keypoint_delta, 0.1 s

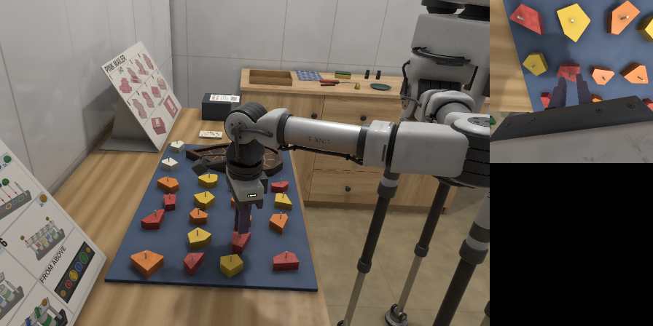R 16 466 607, 0 100 1, -26 -1 97, 20. Base. Camera 531, 2 47 88, 100 -5 0

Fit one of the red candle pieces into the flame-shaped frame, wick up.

R500502500500501500500500500
